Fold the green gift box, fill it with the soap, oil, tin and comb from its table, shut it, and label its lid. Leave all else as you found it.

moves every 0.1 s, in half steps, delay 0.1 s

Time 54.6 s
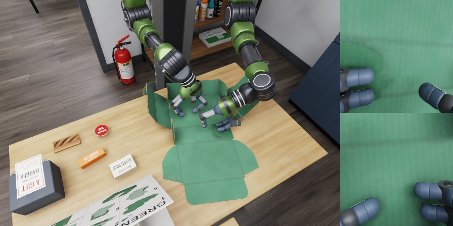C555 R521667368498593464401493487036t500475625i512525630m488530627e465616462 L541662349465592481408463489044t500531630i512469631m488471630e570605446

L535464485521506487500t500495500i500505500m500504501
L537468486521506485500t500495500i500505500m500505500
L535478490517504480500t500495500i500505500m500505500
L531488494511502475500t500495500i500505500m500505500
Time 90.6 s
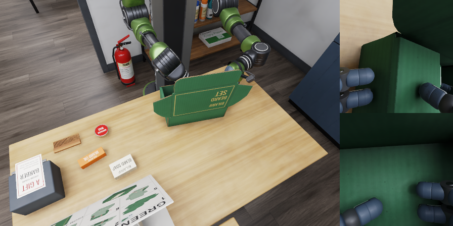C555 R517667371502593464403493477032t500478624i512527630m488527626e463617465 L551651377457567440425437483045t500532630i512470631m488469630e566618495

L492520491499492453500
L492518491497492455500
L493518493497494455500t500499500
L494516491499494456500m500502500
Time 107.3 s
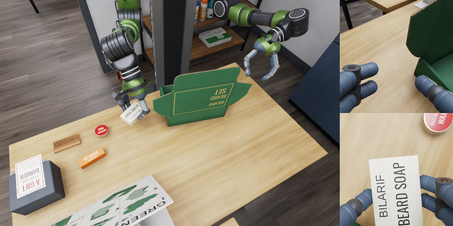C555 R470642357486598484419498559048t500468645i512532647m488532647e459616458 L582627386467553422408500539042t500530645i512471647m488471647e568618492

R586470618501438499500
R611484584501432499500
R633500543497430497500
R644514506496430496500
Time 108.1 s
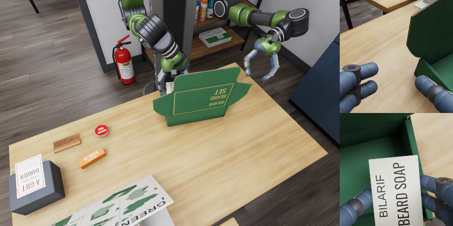C555 R507640376501597477401499489047t500468645i512532647m488532647e462617463 L582627386467553422408500539042t500530645i512471647m488471647e568618492

hold
hold
hold
hold
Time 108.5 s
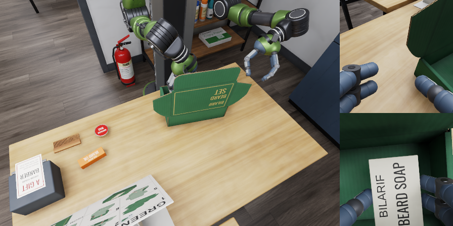C555 R515641375505597476402500478047t500468645i512532647m488532647e464616460 L582627386467553422408500539042t500530645i512471647m488471647e568618492

hold
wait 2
R499500501i500490498
hold
hold
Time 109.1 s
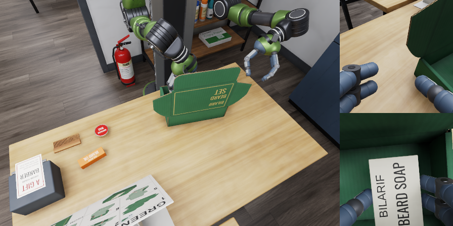C555 R515641375505597476402500478047t500468645i512532647m488532647e464616460 L582627386467553422408500539042t500530645i512471647m488471647e568618492

hold
R500534503
R500570503
R500594503
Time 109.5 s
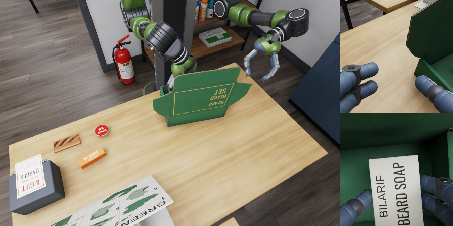C555 R515644375505597477402500478047t500468645i512532647m488532647e464616460 L582627386467553422408500539042t500530645i512471647m488471647e568618492

R499594501
R499576501
R499552501
R499526501
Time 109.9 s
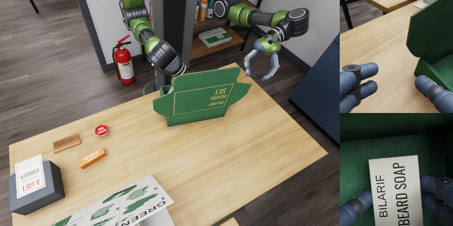C555 R515660375505597477402500478047t500468645i512532647m488532647e463617463 L582627386467553422408500539042t500530645i512471647m488471647e568618492

hold
hold
hold
R499488501t500505499i500495499m500495499
R499470504t500501500i500499500m500499500
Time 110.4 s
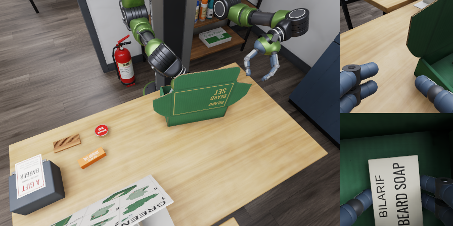C555 R515662375505597476402500478047t500468645i512532647m488532647e463617464 L582627386467553422408500539042t500530645i512471647m488471647e568618492

R497434506t500499500i500502500m500502500
R493402510499502501500t500498500i500503500m500503500
R472384511497514503500t500496500i500504500m500504500
R446380511496530504500t500492500i500508500m500508500
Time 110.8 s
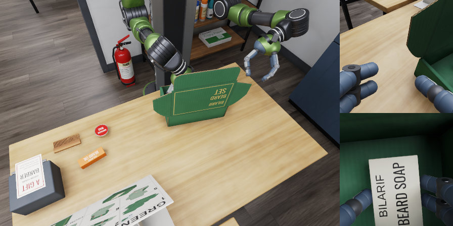C555 R514653375505597476402500479051t500466645i512534647m488534647e463617463 L582627386467553422408500539042t500530645i512471647m488471647e568618492

R415386511493550507500t500492500
R397396507493562510500
R380416490494568508500
R371440467494566506500
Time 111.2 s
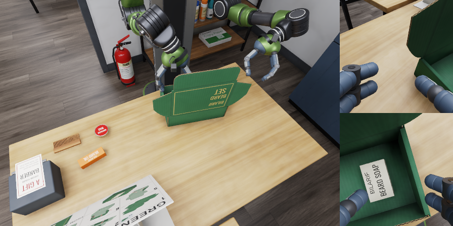C555 R502633377495596473400496503066t500458645i512541647m488541647e462617466 L582627386467553422408500539042t500530645i512471647m488471647e568618492

R370470440496562504500
R374496419497556503500
R380520405497548500500
R386534396499542499500
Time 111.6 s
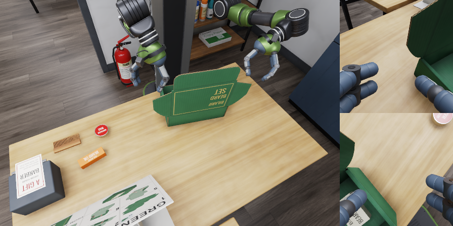C555 R480625368483595475408494540067t500457645i512541647m488541647e460617462 L582627386467553422408500539042t500530645i512471647m488471647e568618492

R393544392499536496500
R399552389499534496500
R401556389500532494500
R403558388500530494500
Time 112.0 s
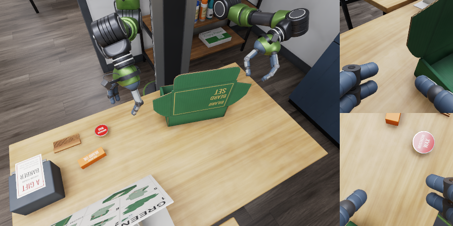C555 R461632350480596479420497560067t500457645i512542647m488542647e458614451 L582627386467553422408500539042t500530645i512471647m488471647e568618492

R404558387500528494500
R406558388499528496500
R414554399499526496500
R425546413499522496500
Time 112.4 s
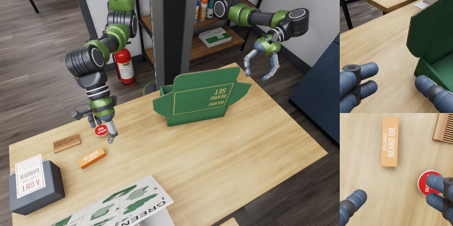C555 R444642330480597484433498574067t500457645i512542647m488542647e453609436 L582627386467553422408500539042t500530645i512471647m488471647e568618492

R451530445497514497500
hold
hold
hold
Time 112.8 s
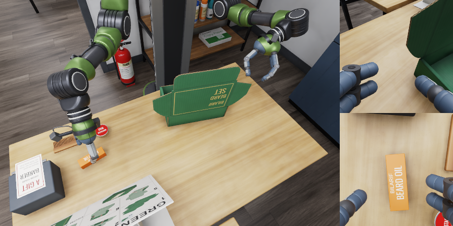C555 R434648319481597486441500580067t500457645i512542647m488542647e449603426 L582627386467553422408500539042t500530645i512471647m488471647e568618492

R501500501500500500500
hold
hold
hold
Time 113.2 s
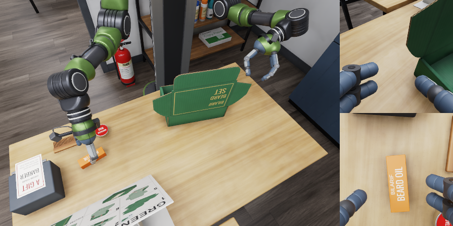C555 R434649318481597485441500580067t500457645i512542647m488542647e449603426 L582627386467553422408500539042t500530645i512471647m488471647e568618492

R500520503t500505501i500495500m500495500
R499540504
R497554503t500505500i500495500m500495500
R497552503t500505500i500495500m500495500
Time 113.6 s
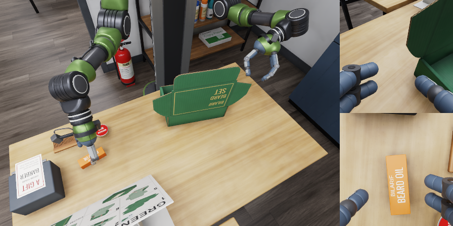C555 R434652318481597486441500580062t500460646i512539647m488539647e449603426 L582627386467553422408500539042t500530645i512471647m488471647e568618492

R499546501t500505500i500495500m500495500
R500540503t500505500i500495500m500495500
R500526503t500505500i500495500m500495500
Rt500505500i500495500m500495500
